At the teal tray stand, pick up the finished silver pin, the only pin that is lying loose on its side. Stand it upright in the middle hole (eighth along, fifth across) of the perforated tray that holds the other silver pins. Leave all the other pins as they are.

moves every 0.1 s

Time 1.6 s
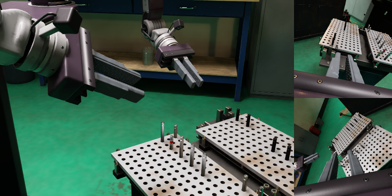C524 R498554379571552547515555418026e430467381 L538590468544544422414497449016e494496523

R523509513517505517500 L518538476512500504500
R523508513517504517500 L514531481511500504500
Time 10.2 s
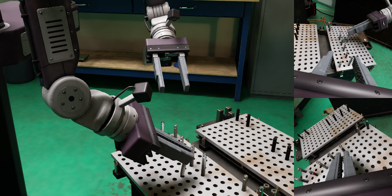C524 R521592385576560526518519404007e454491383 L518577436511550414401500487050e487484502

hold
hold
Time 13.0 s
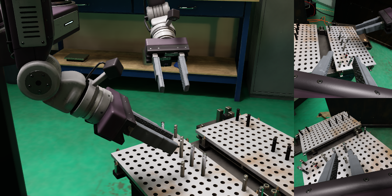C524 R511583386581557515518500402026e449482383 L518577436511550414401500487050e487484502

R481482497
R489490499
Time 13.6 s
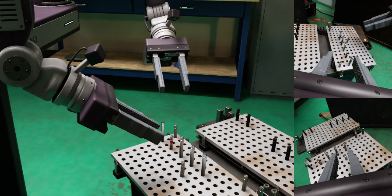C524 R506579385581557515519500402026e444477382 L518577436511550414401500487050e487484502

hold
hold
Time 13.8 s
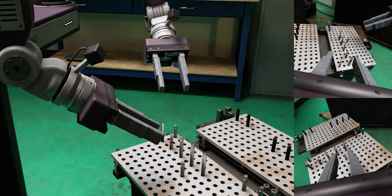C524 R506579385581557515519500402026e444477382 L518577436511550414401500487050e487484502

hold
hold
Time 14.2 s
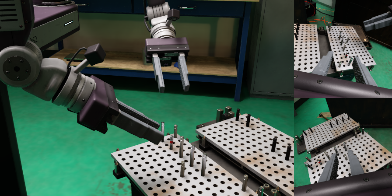C524 R506579385581557515519500402026e444477382 L518577436511550414401500487050e487484502

done
